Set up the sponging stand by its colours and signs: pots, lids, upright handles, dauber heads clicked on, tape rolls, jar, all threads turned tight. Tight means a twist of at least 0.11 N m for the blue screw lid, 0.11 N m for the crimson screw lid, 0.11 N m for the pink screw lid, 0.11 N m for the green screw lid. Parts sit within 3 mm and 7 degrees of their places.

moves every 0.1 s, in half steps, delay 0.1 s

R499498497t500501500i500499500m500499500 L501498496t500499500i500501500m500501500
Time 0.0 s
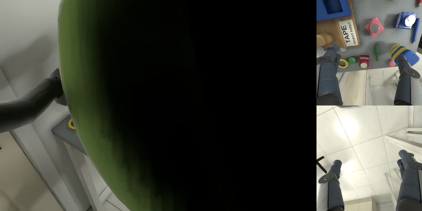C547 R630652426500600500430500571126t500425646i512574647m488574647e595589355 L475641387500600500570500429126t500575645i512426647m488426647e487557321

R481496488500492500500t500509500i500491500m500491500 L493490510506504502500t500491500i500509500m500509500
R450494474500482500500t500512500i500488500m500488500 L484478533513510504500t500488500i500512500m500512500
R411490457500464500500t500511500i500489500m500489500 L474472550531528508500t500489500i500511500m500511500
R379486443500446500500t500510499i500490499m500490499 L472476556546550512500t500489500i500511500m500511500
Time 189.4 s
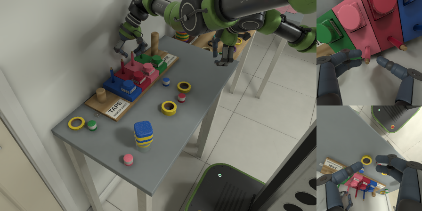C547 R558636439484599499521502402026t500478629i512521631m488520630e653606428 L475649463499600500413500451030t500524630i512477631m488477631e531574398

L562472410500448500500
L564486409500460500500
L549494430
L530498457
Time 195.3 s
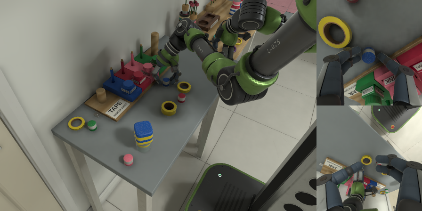C547 R558636439484599499521502402026t500478629i512521631m488520630e653606428 L512668445500600500403500478038t500528646i512473646m488473646e556603367

Lt500495500i500504500
Lt500495500i500504500m500504500
Lt500495500i500504500m500504500
Lt500495500i500504500m500504500
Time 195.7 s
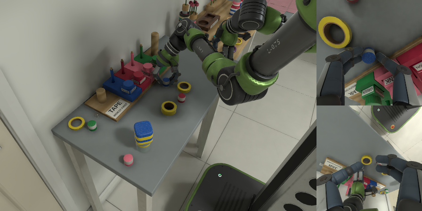C547 R558636439484599499521502402026t500478629i512521631m488520630e653606428 L512668445500600500403500478027t500522646i512478646m488478646e556603367

Lt500495500i500504500m500504500
Lt500499499i500501500m500500501
Lt500488495i500509497m500508497
Lt500477488i500518493m500518493
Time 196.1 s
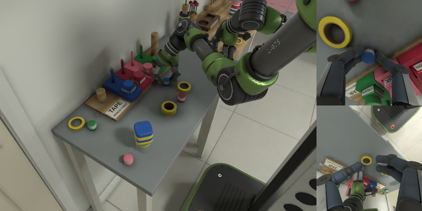C547 R558636439484599499521502402026t500478629i512521631m488520630e653606428 L512668445500600500403500478022t500519645i512480647m488479647e556603367

L501494498t500470484i500524490m500524490
L493468496503498499500t500472485i500524490
L483436495m500524490
L461398492501492498500t500474487
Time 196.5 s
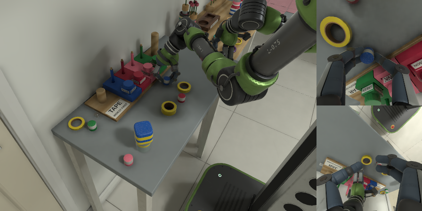C547 R558636439484599499521502402026t500478629i512521631m488520630e653606428 L511664445500600501403500477019t500516644i512480646m488480646e556603367

L438370491501488498500
L411360489501482498500
L392364485501480498500
L367396481499478497500
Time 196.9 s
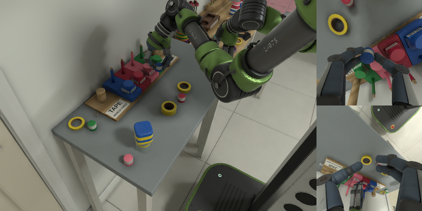C547 R558636439484599499521502402026t500478629i512521631m488520630e653606428 L495640443501600501405502468019t500516644i512480646m488480646e550600370

L345428479501478498500
L331462476501478498500
L329482476501480498500
L348492477501484498500
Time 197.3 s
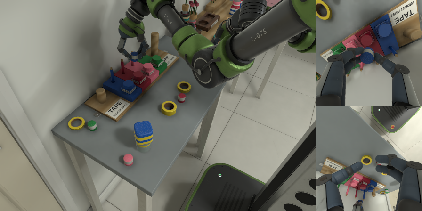C547 R558636439484599499521502402026t500478629i512521631m488520630e653606428 L472634440503600501410503457019t500516644i512480646m488480646e535593377

L378496481500490500500
L424498487
L463498492
L489498496501498503500
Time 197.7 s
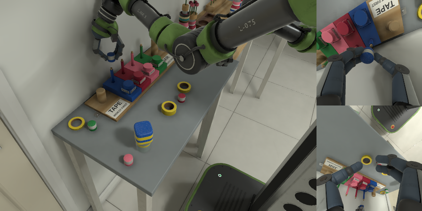C547 R558636438484599499521502402026t500478629i512521631m488520630e653606428 L456634438504600501412504454019t500516644i512480646m488480646e526586380

hold
hold
L501500498500500500500
Lt500475488i500525489m500524489
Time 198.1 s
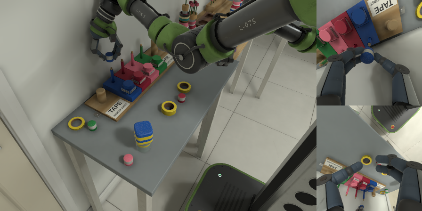C547 R558636438484599499521502402026t500478629i512521631m488520630e653606428 L455634438503600502412503453019t500516644i512480646m488480646e526586380

hold
L504500495
L506504487505500497500
L508508480508500496500
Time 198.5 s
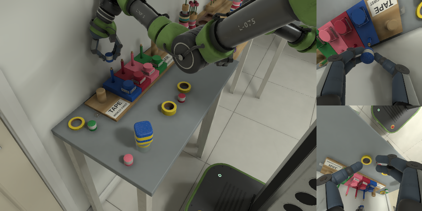C547 R558636439484599499521502402026t500478629i512521631m488520630e653606428 L456634437503600502412504453019t500516644i512481646m488481646e526587380

L506514481508500496500
L504520489
L504526495
L503530499
